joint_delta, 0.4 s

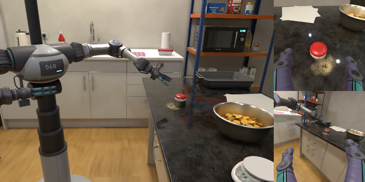R joints 129 58 24 109 33 -55 -55, 317 -121 209, 7 100 -7, 97 -5 25, 83, tips 0 -50 96, 8 49 97, -8 49 97. L joints 115 81 47 86 36 28 -18, 425 495 129, 78 37 -50, 43 -90 0, 83, tips 0 50 96, 8 -49 97, -8 -49 97. Torso joints 343. Camera 1009 -419 458, -63 70 -34, 74 67 2

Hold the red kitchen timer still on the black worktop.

R517498495503502500510500 L535501479504523507477500 T461
